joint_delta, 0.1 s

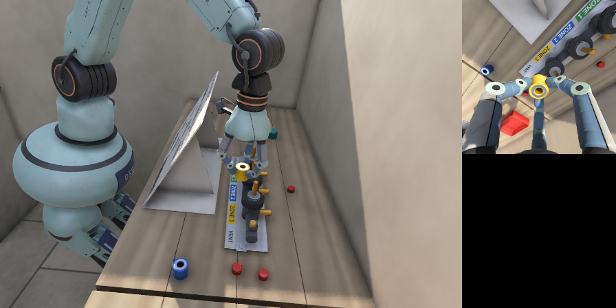R joints 28 16 102 5 54 -45, 405 -215 174, -1 0 -100, 97 26 -1, 26, tips 0 -21 146, 18 10 146, -18 11 146. Torso joints 234. Base. Camera 370 -713 521, 1 85 -53, 100 4 8

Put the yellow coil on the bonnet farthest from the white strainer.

R470527475502492413485t500512495i484492492m515491492
